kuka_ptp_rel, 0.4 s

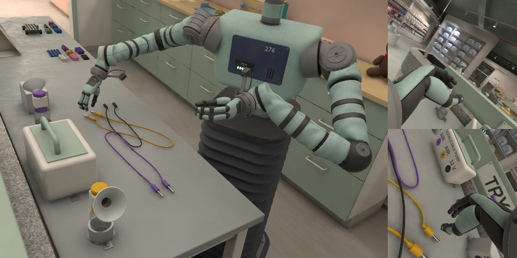R joints -40 53 33 117 76 -60 8, 252 -555 72, 0 -16 -99, 100 -1 0, 26, tips 13 20 105, 18 58 105, 4 59 105. L joints 48 34 -55 131 140 81 -53, 446 -35 314, 45 -89 -8, -89 -44 -6, 26, tips 13 -20 104, 18 -58 105, 3 -59 105. Torso joints 315. Base. Camera 1175 250 708, -80 -32 -51, -43 90 11

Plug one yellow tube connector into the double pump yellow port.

R: PTP_REL {A1 -0.54, A2 -2.68, A3 -2.56, A4 -7.79, A5 10.64, A6 4.60, A7 -12.16}
R: GRIP(25.9)
L: PTP_REL {A1 -0.01, A2 0.04, A3 0.03, A4 -0.06, A5 0.08, A6 -0.11, A7 0.07}
L: GRIP(26.0)
